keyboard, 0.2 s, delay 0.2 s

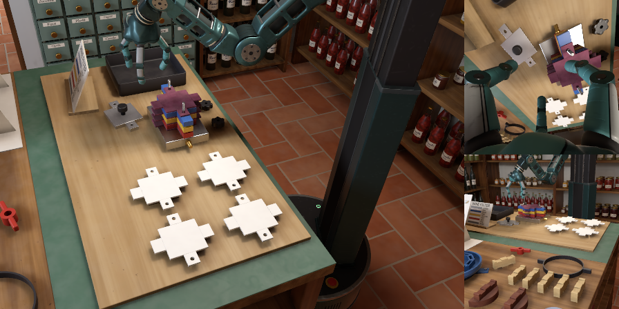R -205 661 1115, -1 100 0, 87 1 -50, 89, tips 0 -53 153, 45 26 153, -45 26 152. Base. Camera 856, 4 65 76, 100 -6 0

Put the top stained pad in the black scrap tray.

> d33 f10 s7 e2 j1 z45 thumb 0 -4 0 index 4 2 0 middle -4 2 0
